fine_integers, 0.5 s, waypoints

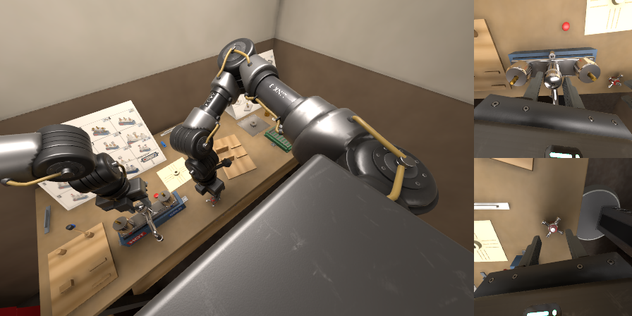R 374 -146 73, 1 0 -100, -98 -21 -1, 48. L 461 70 133, 0 0 -100, -30 -96 0, 40. Base. Camera 107 -48 643, 47 -40 -79, -65 -76 0
37386,-14565,7314,-24452,19705,-104,4841,46084,7040,13304,31033,-4707,-9,3992,0,0,0

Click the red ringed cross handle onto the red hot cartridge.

37391,-14567,7307,-24453,19706,-103,4841,46095,7035,13372,28563,13020,9,3991,-1,0,1
